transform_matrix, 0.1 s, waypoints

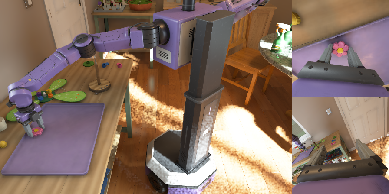R 303 -361 993, 72 69 -7, 64 -71 -29, 94. L 220 801 801, 0 -1 -100, 32 -95 1, 49. Base. Camera -678 894 1507, 62 -52 -58, -65 -76 -1
right matrix: 0.247 0.643 0.724 0.303 -0.163 -0.709 0.686 -0.361 0.955 -0.288 -0.070 0.993; gripper: 0.094
left matrix: 0.947 0.322 0.001 0.220 0.322 -0.947 -0.008 0.801 -0.002 0.008 -1.000 0.801; gripper: 0.049
base: 0.000 0.000 0.000

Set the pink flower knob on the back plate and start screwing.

left matrix: 0.950 0.314 0.007 0.220 0.314 -0.950 0.001 0.801 0.006 0.001 -1.000 0.831; gripper: 0.039
